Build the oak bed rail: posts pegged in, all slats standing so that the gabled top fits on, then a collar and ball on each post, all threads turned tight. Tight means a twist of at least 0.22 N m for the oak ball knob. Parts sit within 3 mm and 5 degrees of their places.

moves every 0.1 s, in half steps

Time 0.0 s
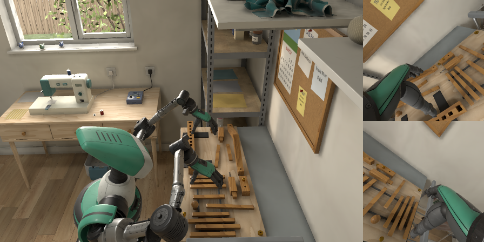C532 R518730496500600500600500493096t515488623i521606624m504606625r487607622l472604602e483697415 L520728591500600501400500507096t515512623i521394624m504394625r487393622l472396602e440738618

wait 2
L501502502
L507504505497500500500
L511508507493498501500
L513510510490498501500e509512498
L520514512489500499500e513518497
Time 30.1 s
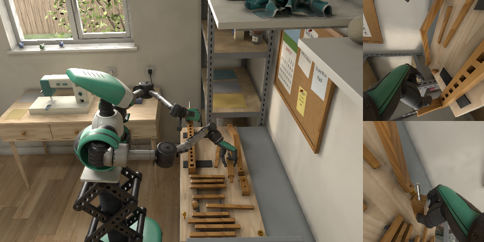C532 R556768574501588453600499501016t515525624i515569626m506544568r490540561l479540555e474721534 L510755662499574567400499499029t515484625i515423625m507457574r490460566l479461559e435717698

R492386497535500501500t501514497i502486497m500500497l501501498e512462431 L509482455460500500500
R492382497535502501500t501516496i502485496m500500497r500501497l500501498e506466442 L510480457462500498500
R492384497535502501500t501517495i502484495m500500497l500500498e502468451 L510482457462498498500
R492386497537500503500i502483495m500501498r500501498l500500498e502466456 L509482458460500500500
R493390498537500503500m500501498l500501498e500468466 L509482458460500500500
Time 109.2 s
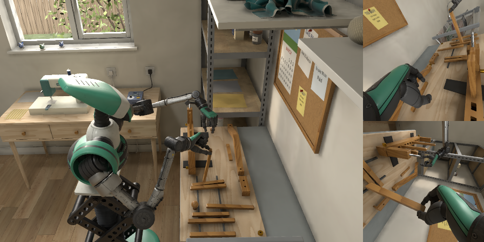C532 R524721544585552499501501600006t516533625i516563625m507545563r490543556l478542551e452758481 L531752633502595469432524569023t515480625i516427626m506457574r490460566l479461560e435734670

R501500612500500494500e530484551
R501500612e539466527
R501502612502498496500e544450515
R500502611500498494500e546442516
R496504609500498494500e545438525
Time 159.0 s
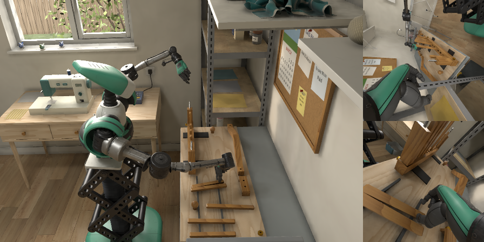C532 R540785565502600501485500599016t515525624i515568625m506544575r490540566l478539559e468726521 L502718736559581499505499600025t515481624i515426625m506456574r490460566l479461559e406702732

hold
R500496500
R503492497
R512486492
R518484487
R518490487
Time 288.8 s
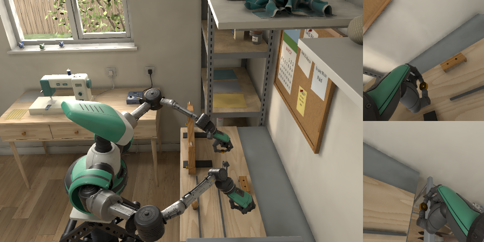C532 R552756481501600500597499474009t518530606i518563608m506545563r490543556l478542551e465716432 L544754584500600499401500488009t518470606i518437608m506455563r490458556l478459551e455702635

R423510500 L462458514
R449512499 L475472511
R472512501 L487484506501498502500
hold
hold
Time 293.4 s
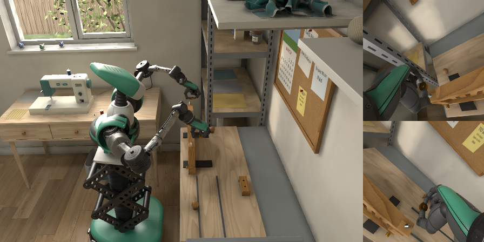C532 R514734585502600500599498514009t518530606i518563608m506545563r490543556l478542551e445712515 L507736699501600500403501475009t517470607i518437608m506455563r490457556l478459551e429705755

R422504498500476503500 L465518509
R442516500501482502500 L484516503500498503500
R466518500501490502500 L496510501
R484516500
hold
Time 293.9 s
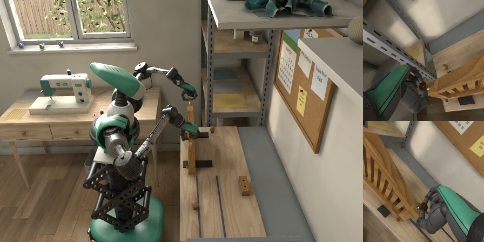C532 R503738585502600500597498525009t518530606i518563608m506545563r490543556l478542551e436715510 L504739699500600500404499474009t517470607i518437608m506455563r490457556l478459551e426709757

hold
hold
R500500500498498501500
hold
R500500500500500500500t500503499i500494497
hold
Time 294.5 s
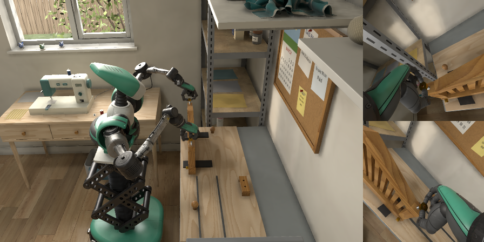C532 R503738585501600500597499526009t518530606i518563607m506545563r490543556l478542551e436715510 L504739700499600500404499474009t517470607i518437608m506455563r490457556l478459551e426709757

hold
hold
hold
R500500497
hold
hold
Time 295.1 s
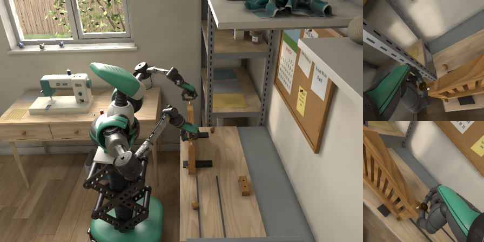C532 R503738585501600500597499526009t518530607i518563607m506545563r490543556l478542551e436715509 L504739700499600500404499474009t517470607i518437608m506455563r490457556l478459551e426709757

hold
R501500502 L500500500502500499500
R504504502 L501504502502500496500
R507508502 L501506502502500496500
R507508502 L501504502502502496500
R504506502 L500504500502502496500
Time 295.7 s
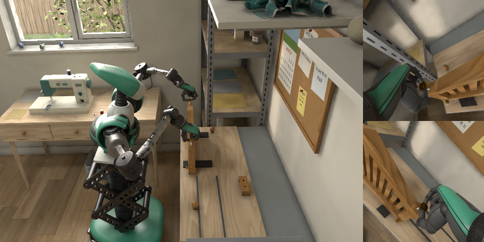C532 R505739585501600500597499526009t518530607i518563607m506545563r490543556l478542551e437716510 L504740700502600501403502474009t517470607i518437608m506455563r490457556l478459551e425710757

L500504500
R500500500 L500504500
L500506500
L498506501
hold
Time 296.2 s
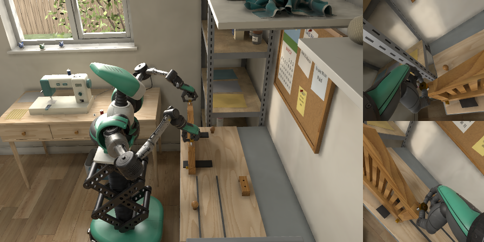C532 R505740585501600500597499526009t518530607i518563607m506545563r490543556l478542551e437716510 L504741700503600501403503474009t517470607i518437608m506455563r490457556l478459551e425711757

hold
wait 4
R498500501499500498500
R498502501
R498502501
R500504500
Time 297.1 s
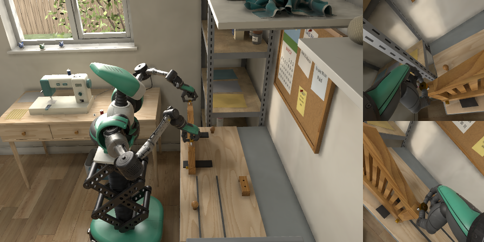C532 R505740585502600500597499526009t518530607i518563607m506545563r490543556l478542551e437716510 L504741700503600501403503474009t517470607i518437608m506455563r490457556l478459551e425711757

R500506500
hold
hold
R499500498
hold
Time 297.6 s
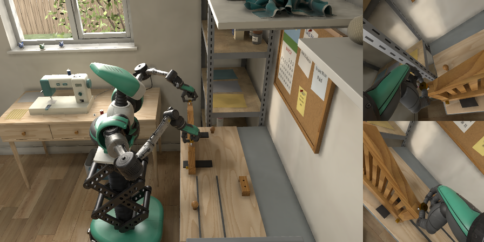C532 R505741585502600500597498526009t518530607i518563607m506545563r490543556l478542551e437716510 L504741700503600501403503474009t517470607i518437608m506455563r490457556l478459551e425711757

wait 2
R498500501 L500500500
R498502501 L500502500
R500506500 L500504500
R500508500 L500508500
R500510500 L500510500
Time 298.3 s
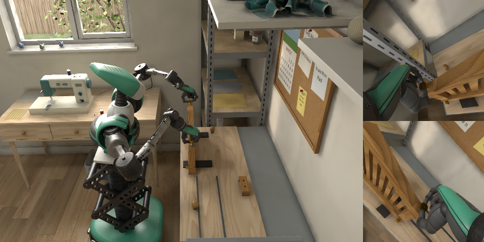C532 R505742585502600500597499526009t518530607i518563607m506545563r490543556l478542551e436717509 L504743700503600502403503474009t517470607i518437608m506455563r490457556l478459551e425711757

R500510500498500501500e499498498 L500512500
R500510500e499498498 L499510498
R500510500e497496500 L499510498
R500510500e495500497 L498510501498500501500
R500506500e499502498 L500506500
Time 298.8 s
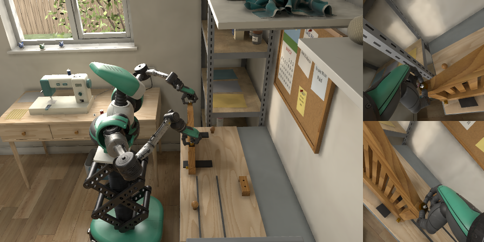C532 R505745585501600499597499526009t518530607i518563607m506545563r490543556l478542551e436716509 L504745700503600501403503474009t517470607i518437608m506455563r490457556l478459551e424712758

R498504501501498502500
hold
R500500500500500500500 L500500500
hold
hold
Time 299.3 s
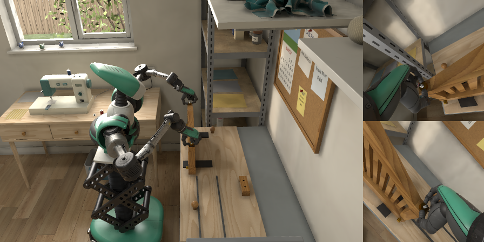C532 R505746585501600499596499526009t518530607i518563607m506545563r490543556l478542551e436717509 L504746700503600501403503474009t517470607i518437608m506455563r490457556l478459551e424712758

L500500500
hold
hold
R500498500t499502499i501496498 Lt500498499i501504498
Rt500501500i500499500 L500498500t500499500i500501500
R500496500t500499500i500501500 L500496500t500501500i500499500
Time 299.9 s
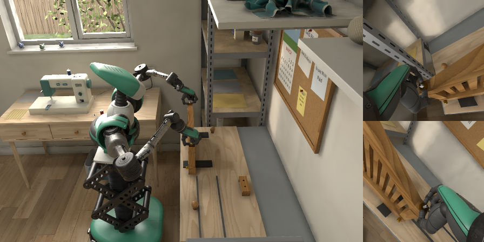C532 R505746585501600499596500526009t518530607i518564608m506545563r490543556l478542551e436717509 L504746700503600501403503474009t517470607i518436608m506455563r490457556l478459551e424712758

R500494500t500498500i500501500 L500494500t500502500i500499500
R500488500t500497500i500502500 L500490500t500503500i500498499
R500480500t500497500i500502499 L500484500t500503500i500498499
R500474500t499494500i499506500m500499502r500499502l500499501 L497480500t499506500i499494500m500501502r500501502l500500502
R498474501t498490500i498511500m500499506r500498504 L497480500t499511501i498489500m500501506
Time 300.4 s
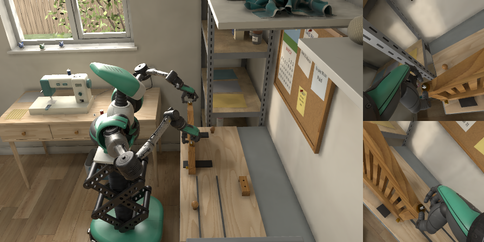C532 R505741585501600499596499526017t517524607i517569607m506544564r490542557l478541552e437716510 L504742700503600501403503474018t517476607i517431608m506456564r490458557l478459552e425711757

R497484500t497487505i498515506m500499508r500497505l500498505 L500486500t497514506i497485506m500502507r500502506l501502505
Rt498485512i498517514m500499507r500499506l500499504 L500494500t498514512i498483514m500501507r500501504l500501503
Rt499488515i499511515m500500505 Lt499511514i499489514m500500505l501502505
Rm500501503r500500504l501499503 Lm500499504r500500502
Ri500502503m500501502l501499503 Li500498503r500500502
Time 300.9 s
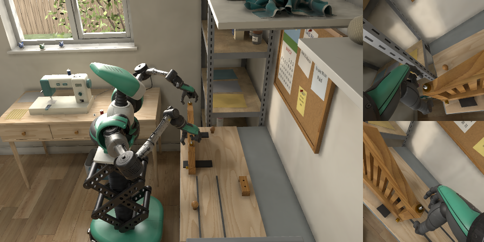C532 R504740585501600499596500526045t515505623i515588624m506543573r490540564l478539557e437715510 L504741700503600501403503474045t515495622i515412623m506457573r490459563l479461558e425711757

Rr500500502 Lr500500502l500500502
Rt500499500r500500501l500500502 Lt500501501r500500502
L501500502r500500502
hold
Lt500501500
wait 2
Li501499501m500500501
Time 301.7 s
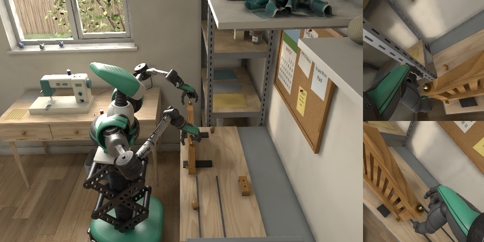C532 R504740585501600499596500526047t515504623i515589624m506544574r490540566l478539560e437715510 L504741700503600501403503474047t515496624i515411624m506456574r490459566l478461560e425711757

Lt500504501i502495502m499499512
Lt500510501i505491502m499491532
Lt500514500i506487500m499463547
Lt500512499i506492500m501441537
Li504494498m501454517
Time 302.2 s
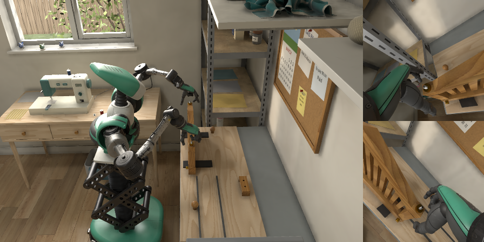C532 R504740585501600499596500526047t515504623i515589624m506544574r490540566l478539560e437715510 L504741700503600501403503474091t515511623i522397625m505412626r490459566l478461560e425711757

Li502497499m501471501
Lm501489499
hold
Lm500498500
hold
Rt500497501i502504501m500500508
Rt500491502i505507502m499508529
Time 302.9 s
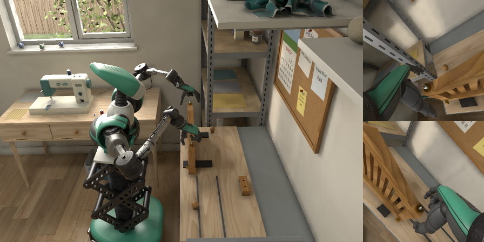C532 R504740585501600499596500526048t515504623i515590624m506543576r490540566l478539560e437715510 L504741700503600501403503474096t515512623i523394624m506394625r490459566l478461560e425711757

Rt500487501i506513501m499535546
Rt500487499i506512499m500557540
Ri505508499m501552521
Rm501528503
Rm501512499
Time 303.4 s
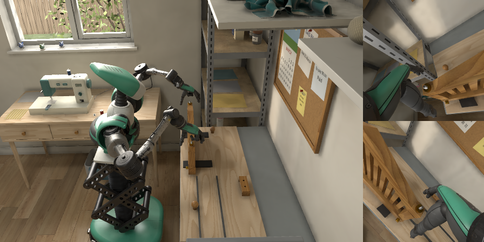C532 R504740585501600499596500526096t515488623i524605625m506602626r490540566l478539560e437715510 L504741700503600501403503474096t515512623i523394624m506394625r490459566l478461560e425711757

hold
hold
hold
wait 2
R502502493500496500500t500505501i500491501m500493500 L502490499500496500500t500489501i500509501m500506500
R503506485501492502500t500511501i500485501m500487500 L506480498500492500500t500483501i500515501m500512500
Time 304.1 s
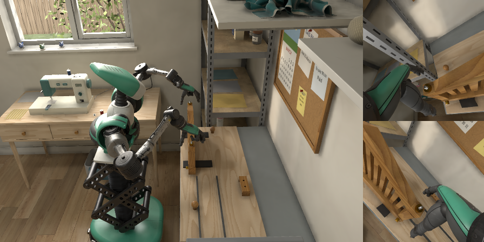C532 R505740584501600499596500528096t515491624i524600625m506602625r490540566l478539560e436715510 L504740700503600501404503472093t515506624i523400625m506397625r490459566l478461560e425710757

R502514472503486503500t500513501i500486500m500487500 L512466495500486500500t500484501i500514501m500513500
R502520459504478505500t500513500i500488500m500487500 L518452493500478500500t500486500i501512500m500512500
R501526446505470506500t500513500i500494500m500488500 L529444488500472500500t500494500i500505500m500512500
R502530438505466506500t500506500i500494500m500495500 L541444483500466500500t500495500i500505500m500505500e551434459
R505532432505464506500t500506500i500496500m500495500 L555454482500462500500i500505500m500505500e558432448
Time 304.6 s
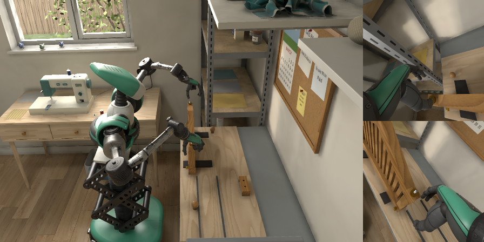C532 R505747572496600502586503551061t515508624i524584625m506585625r490540566l478539560e426720506 L512727697502600501413502450061t515490624i523414625m506414625r490459566l478461560e435699750

R505532432505462506500t500504500m500499500 L568468478500462500500t500496500i500502500m500501500
R505534432505462506500t500502500m500498500 L579488475500462500500t501491500i500503500m500504500r500500499l501499498
R505534432505462506500t500504500i500497500m500498500 L581502475500462500500t500499500i500501500m500501500r500500501l501500500
R505534432505462506500t500501500i499500500m500499500 L574522476499462498500t500502500m500502500r500500501
R504534434504462507500t499500500i500501500 L561538479499462498500e558492435
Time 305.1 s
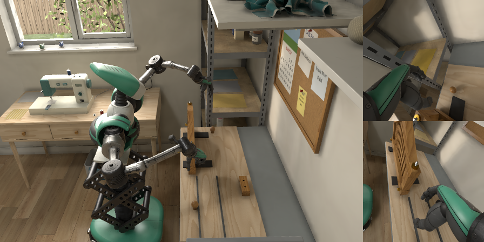C532 R506756553489599505563504577054t515513624i523581625m506583625r490540566l478539560e421722504 L532727691501600501437501423055t515487624i524418625m506417625r490460566l479461560e453688732

R504534434504462507500t500499500i500501500 L545558485499460498500e551506446
R504532434505462506500t500499500 L532574491499460498500e545516457
R504534434505462506500 L520590496500462500500e541526465
R505534435502460506500 L513598497500462500500e541536468
R505534435502462506500 L510602497500462500500e539542469
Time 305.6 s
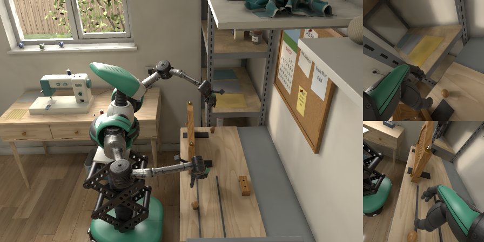C532 R507765535481598503532503595056t515512624i524582625m506583625r490540566l478539560e428724506 L539749689500600500469500405055t515488624i524418625m506418625r490460566l479461560e466693720

R505534435504462507500 L510602497500462500500e538546468
R505534438504464507500 L510596497499464498500e532544470
R503536445502468506500 L509592498499468498500
R501530457503474503500 L507576499500476500500
R500530469501480504500 L504560499498482501500
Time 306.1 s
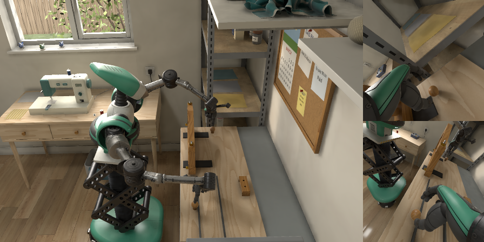C532 R507774521476597501504500600056t515512624i524582625m506583625r490540566l478539560e441726511 L542773688500600500497500400055t515488624i524418625m506418625r490460566l479461560e474706712

R500522482500488503500 L502538499
R498514491 L502524499500496500500
R497506497 L500510500
hold
R500500500
hold
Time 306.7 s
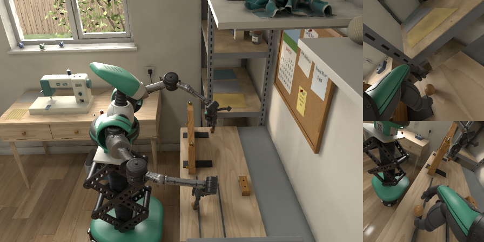C532 R507777519475597500501500600056t515512624i524582625m506583625r490540566l478539560e443727513 L542778688500600500500500400055t515488624i524418625m506418625r490460566l479461560e476709710

hold
hold
R498514501t500503500i500497500m500498500 L498512501t500497500i500503500m500503500e502498496
R496528501t500505500i500495500m500495500e499500498 L498528501499498498500t500495500i500505500m500505500
R494542500500498500500t500505500i500495500 L497542500i500505500m500505500
R496546501t500504500i500495500m500495500 L497548500t500496500i500505500m500505500
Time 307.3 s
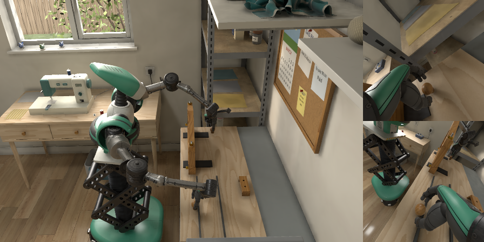C532 R507782519475597500500500600048t515516624i524578625m506579625r490540566l478539560e443728513 L542783688500600499501499400047t515484624i524422625m506422625r490460566l479461560e476711710

R496540501t500504500i500495500m500496500 L498540501t500496500i500505500m500505500
R497522500t500504500i500495500m500496500 L498522501t500496500i500505500m500505500
R497508500t500504500i500495500m500496500 L500508500i500505500m500505500
Rt500504500i500495500m500496500 Lt500497500i500505500m500505500
R500500500t500504500i500495500m500496500 Lt500497500i500505500m500505500
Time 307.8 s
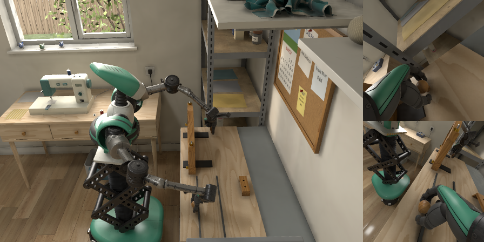C532 R506788519475597500500500600035t515521624i524570625m506572625r490540566l478539560e443730513 L542789688500600500501500400035t515480624i524429625m506430625r490460566l479461560e477714709

Rt500504500i500495500m500496500 Lt500496500i500505500m500505500
Rt500504500i500495500m500496500 Lt500496500i500505500m500505500
Rt500504500i500495500m500496500 Lt500496500i500505500m500505500
Rt500504500i500495500m500496500 Lt500496500i500505500m500505500
Rt500504500i500495500m500496500 Lt500496500i500505500m500505500
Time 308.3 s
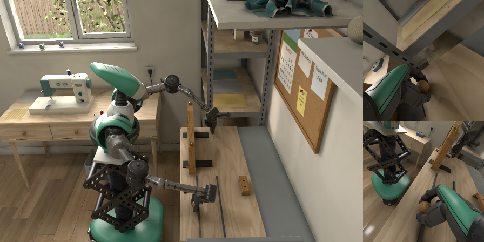C532 R506789519475597500500500600023t515527624i524563625m506566625r490540566l478539560e443730513 L542789688500600499501499400021t515474624i524437626m506437625r490460566l479461560e477714709

Rt500505500i500495500m500496500 Lt500496500i500505500m500505500
Rt500505500i500495500m500496500 Lt499501500i500506500m501500500
Rt500501500i500499500m500499500 Lt500497499i500502499m500502499
R500496500t500508498i499497499m500497499r500500499l501501499 Lt500490497i499503498m500505497r500500498l500499498
R500490500t501514495i498494497m500495497r500500497l501500497 L498492501t502483496i499505498m499507497r500500497l500500497
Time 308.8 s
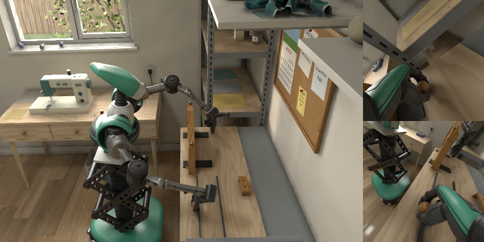C532 R506788519475597500500500600017t515529625i524559626m506564626r490540566l479539559e443730513 L542789688500600499501499400017t515473624i524441625m506440625r490460566l479461560e477714709

R503480503502502499500t502518494i498492496m500492496l501500497 L497482500t501488497i499505498m500506498l501500497
R509464513500506497500t502515495i499492497r500500497l501500497 L493464501500504500500r500500497l501500497
R518452527500510497500t501513496m500491497r500500497l501500497 L488446502503510500500i499506498r500500497
R531444542499516496500t500510497i499496499m500492497 L481424506503516500500t501489497m499506497l500500498
R542438559499522493500t499507498i500499500m499493498r500500497l500500498e500492500 L475410508502522499500r500500497l500500498e470444539
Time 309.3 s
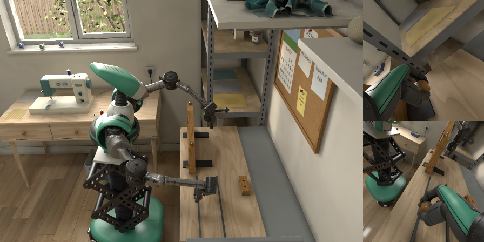C532 R510779524477597502507500600010t516534623i523555624m507563625r490540561l480539555e443727512 L539778688500600501494501400014t516470624i524441625m506440625r490460561l479461555e474708714

R541436570498524491500l500500498e497480497 L469400510502526499500t501488497i498506498m499507497l500500498e461438547
R535436575499526490500r500501497e492476494 L465396511503530500500t501486496i498507498m500507497r500499497l500499498e455444549
R522432578499528490500t499509498m500492497l500501498e481478490 L462394511503532500500t501485496m500508497l500499498e451452547
R509430582499528490500t499511497i499497499m500491496 L462396511503532500500i499508497r500499498e448456544
R499430585499526490500t499513496r499501498 L459398511503532500500r500499498l500499499e447464543
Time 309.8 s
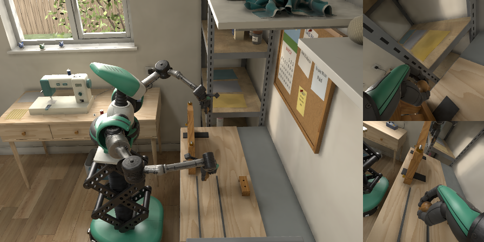C532 R519761545486599505531500595010t516534623i524555624m506563625r491541558l479540552e440722511 L530750691502600502467503406014t516470624i524442625m506441625r490459558l478460552e462694726

R495428586499526490500m500490496l500501499 L458400512503532500500l500499499e444468542
R492430586499528490500i499496499m500489496r499501499 L449416514503532500500
R488430584499528490500r500502499 L439434518502532499500r499499499l500499499
R476434583501526492500 L427462523502530499500
R464434581501526492500 L426484524503528500500
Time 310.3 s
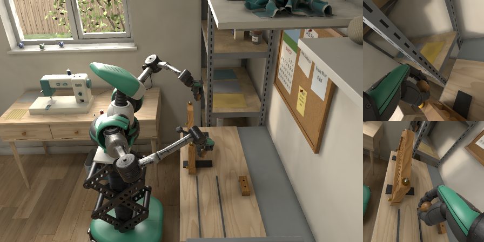C532 R516743568496600506553497585009t516534623i523554624m506563625r490543556l478541551e436718509 L515731696505600503441505420013t516470624i524442625m506441625r490458556l478458551e445690741

R453440574499528490500 L436504521503524500500
R446448570499526490500 L451512513503518500500
R452466554500522494500 L470514508501510502500
R463484540502516496500 L487514503
R480500523500510497500
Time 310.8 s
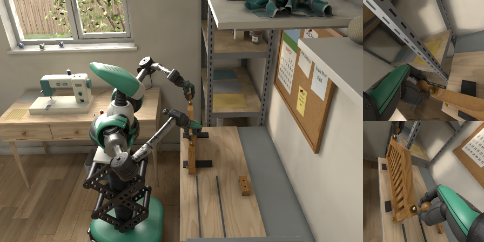C532 R504732584505600505569493572009t516534623i523554624m506563625r490543556l478541551e432716508 L504733699505600504430507429013t516470624i524442625m506441625r490458556l478458551e436697749

R492508509
R498508501t499513496i500498499m500489495l500501500 L500500500
hold
hold
hold
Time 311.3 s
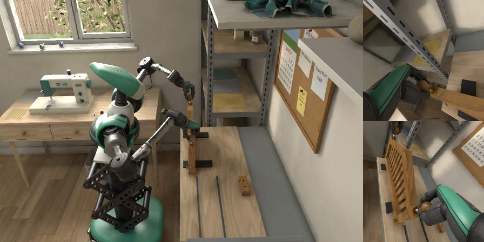C532 R503733586505600505571493571009t516534623i524554624m506563625r490543556l478542551e432716508 L504734699505600504430507429013t516470624i524442625m506441625r490458556l478458551e436697749

hold
R498502504496500498500 L503500500495502504500
R497504508490500495500 L504500502494502508500
R498506510489500493500 L503500503
R498506507489502493500 L501500502498500501500
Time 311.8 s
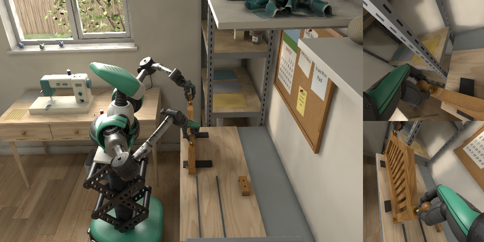C532 R503734587509600499570495571009t516534623i524554624m506563625r490543556l478542551e433715508 L504734699501600501429502429013t516470624i524442625m506441625r490458556l478458551e436697749

R498504504 L500500500
R498500501499500498500
Rt498513496i499499500m499488494
hold
hold
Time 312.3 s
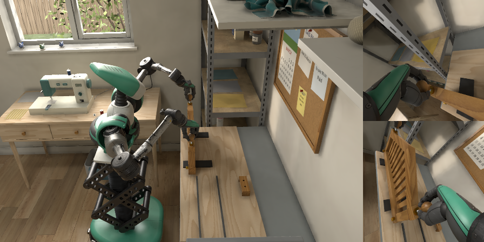C532 R503734587510599497571495571009t515534623i523554624m505563625r490543556l478542551e433715508 L504734699502600501429502429013t516470624i524442625m506441625r490458556l478458551e436698749

R500502500 L500500500e496492498
R500506500500500497500 L500504500
R497508500 L499508498
R497510500 L499510498501500502500
R500510500 L500510500
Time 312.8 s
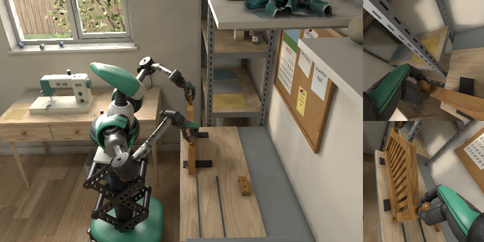C532 R503736587511599497571494571010t515534624i523554624m505563625r490543556l478542551e432716508 L504736699501600502429502429013t516470624i524442625m506441625r490458556l478458551e436697749

R500510500 L500510500
R500506500 L500508500
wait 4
R501500502
hold
hold
Rt499509497m500490496 Lt500489497i499505498m500506497
Rt500503499i500499500m500497499 Lt500496499i500502499m500502499
Rt500499500i500501500m500501500 Lt500501500i500499500m500499500
Rt500499500i500502500 Lt500501500i500499500m500499500
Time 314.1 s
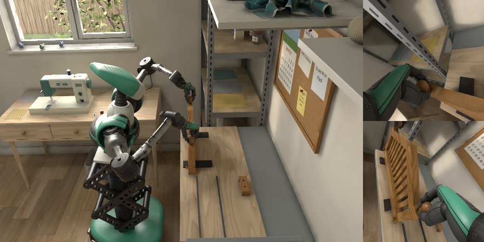C532 R503738587511599497571494571011t515533624i523554624m505564625r490543556l478542551e432716508 L504737699501600502429502429015t516471624i524441625m506440625r490458556l478458551e436697749

Rt500499500i500503500m500502500 Lt500502500i500498500m500498500
Rt500498500i500503500m500502500 Lt500502500i500498500m500498500
R500500500t500494500i500508500m500506500r500499501l500499501 Lt500506500i500492500m500492500r500501502l500501501
Rt500487500i500516501m500511500r500499502 Lt500511500i500486500m500487500r501503503
Rt500486500i501518501m501512500r500498506l501498505 Lt500511500i500485500m500486500r500501506l501502505
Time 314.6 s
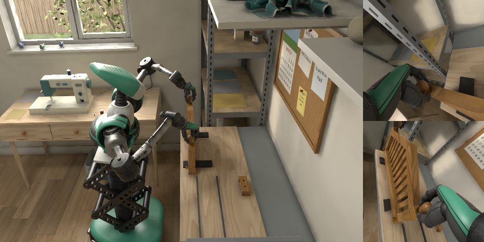C532 R503738587511599497571494571026t515526624i523564625m505571625r490542557l478541552e432716508 L504737699501600502429502429030t516478624i524433625m506432625r490459557l478459551e436697749

Rm501507500r500499504l501499503 Lt500506500r500501504l501501503
Rt500496500r500499507l501499506 Ll501501506
Ri500502500r500499505 Lr500499504
Rl500499504 Lr500499504l501501504
Ll500500502
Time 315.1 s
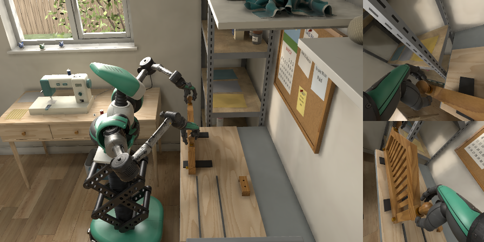C532 R503738587511599497571494571046t515516624i524577625m506578625r490540565l479539559e432716508 L505737699501600502429502429046t515484624i524423625m506423625r490459564l479461559e436697749

Rr500500501 Lr500500502l500500501
Lr500501501
hold
R502494499501500504500 L498492501497500500500
R502488496501500507500 L497486500
R503482495502500509500e507490502 L497482500496500501500
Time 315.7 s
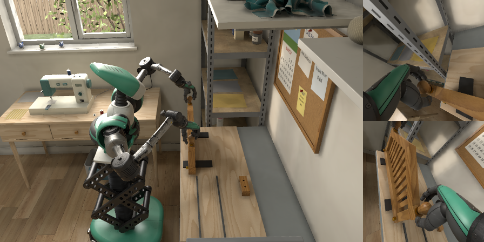C532 R503736587508600498571496571046t515516624i524577625m506578625r490540566l478539560e433716508 L504736699501600500429501429046t515484624i524423625m506423625r490460566l478461559e436697750

R502482493503500510500e505488503 L498484501
R502482493505500512500 L498488501497500500500
R503486495503500510500
hold
R500496500
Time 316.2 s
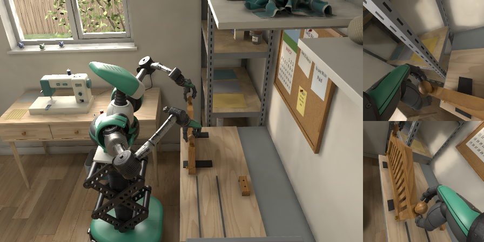C532 R504733585500600501571499571046t515516624i524577625m506578625r490540566l478539560e435714509 L504734699500600498429499429046t515484624i524423625m506423625r490460566l478461559e435696750

hold
hold
hold
hold
R500500500500504500500t500502501i500497500m500497500 L500498500500504500500t500498500i499502500m500503500
R497500500500510500500t500508501i500492500m500492500 L499498498500508500500t500492500i499507500m500508500
